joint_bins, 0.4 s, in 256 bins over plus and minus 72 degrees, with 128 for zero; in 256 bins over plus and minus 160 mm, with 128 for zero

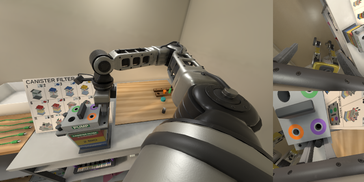R joints 95 64 -89 130 93 -85 20, 356 -203 199, 11 11 -99, 71 -70 0, 28. L joints 148 40 -116 101 134 -98 54, 362 178 418, 0 0 -100, 0 -100 0, 110. Torso joints 469. Base. Head -54 38. Camera 90 -70 505, 46 -64 -61, -81 -59 0

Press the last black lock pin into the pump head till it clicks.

132 129 131 127 133 124 127 64 128 128 128 128 128 128 128 255 128 128 128 128 128 128
